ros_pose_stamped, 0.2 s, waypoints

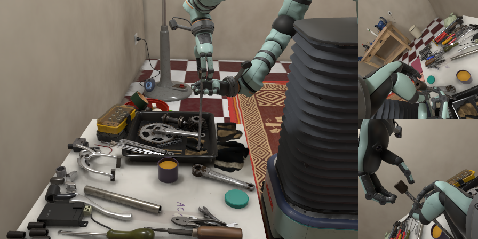R 492 80 604, 37 93 0, 93 -37 0, 0, tips 16 30 90, 17 44 92, 5 38 53. L 485 74 657, 0 0 -100, 30 -95 0, 38, tips 13 -14 104, 18 -64 105, 3 -64 106. Camera 483 937 969, 7 -88 -46, -100 -8 0
right_pose: {position: {x: 0.4923, y: 0.0795, z: 0.6045}, orientation: {x: -0.586, y: -0.396, z: -0.586, w: 0.395}}
right_gripper: {position: 0.0000}
right_thumb: {thumb_x: 0.0165, thumb_y: 0.0297, thumb_z: 0.0900}
right_index: {index_x: 0.0167, index_y: 0.0442, index_z: 0.0917}
right_middle: {middle_x: 0.0054, middle_y: 0.0375, middle_z: 0.0525}
left_pose: {position: {x: 0.4854, y: 0.0737, z: 0.6571}, orientation: {x: -0.989, y: -0.150, z: -0.001, w: 0.002}}
left_gripper: {position: 0.0376}
left_thumb: {thumb_x: 0.0127, thumb_y: -0.0142, thumb_z: 0.1042}
left_index: {index_x: 0.0175, index_y: -0.0645, index_z: 0.1054}
left_middle: {middle_x: 0.0029, middle_y: -0.0643, middle_z: 0.1055}

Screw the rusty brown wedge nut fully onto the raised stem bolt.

right_pose: {position: {x: 0.4923, y: 0.0797, z: 0.6046}, orientation: {x: -0.586, y: -0.396, z: -0.586, w: 0.395}}
right_gripper: {position: 0.0003}
right_thumb: {thumb_x: 0.0178, thumb_y: 0.0386, thumb_z: 0.0854}
right_index: {index_x: 0.0176, index_y: 0.0351, index_z: 0.0857}
right_middle: {middle_x: 0.0054, middle_y: 0.0376, middle_z: 0.0525}
left_pose: {position: {x: 0.4841, y: 0.0733, z: 0.6576}, orientation: {x: -0.930, y: -0.369, z: 0.000, w: 0.002}}
left_gripper: {position: 0.0380}
left_thumb: {thumb_x: 0.0128, thumb_y: -0.0140, thumb_z: 0.1043}
left_index: {index_x: 0.0175, index_y: -0.0646, index_z: 0.1053}
left_middle: {middle_x: 0.0029, middle_y: -0.0644, middle_z: 0.1055}
